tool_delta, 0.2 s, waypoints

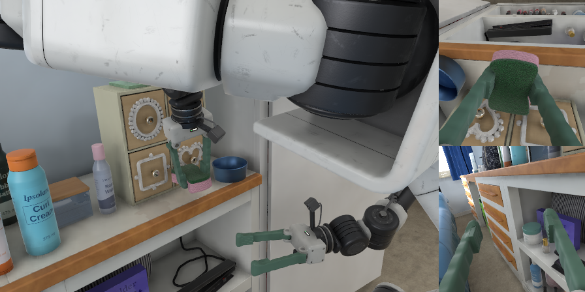R 49 474 624, -97 -3 -26, -26 1 97, 90. L -73 327 722, 0 97 25, -85 14 -52, 42. Camera 1126, -1 33 94, 100 4 0

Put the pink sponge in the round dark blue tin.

R500500500 L500498500501500501497
